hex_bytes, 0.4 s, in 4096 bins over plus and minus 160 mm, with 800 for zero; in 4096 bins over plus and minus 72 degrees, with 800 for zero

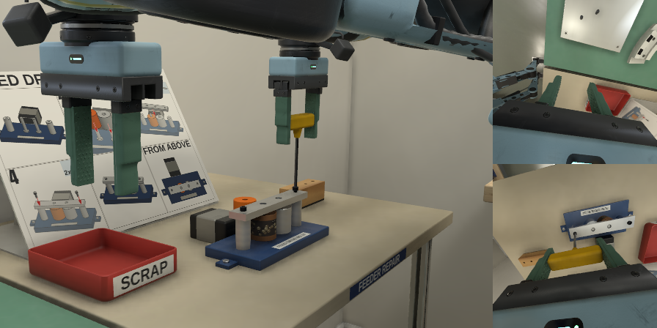R 83 120 900, -1 100 0, -56 0 -83, 79. L -131 108 508, -1 100 1, -81 -1 59, 50. Base. Camera 289, 0 19 98, 100 0 0

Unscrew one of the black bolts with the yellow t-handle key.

7F27FF7FF7F68032F55EC8008008008008008008AA800800800
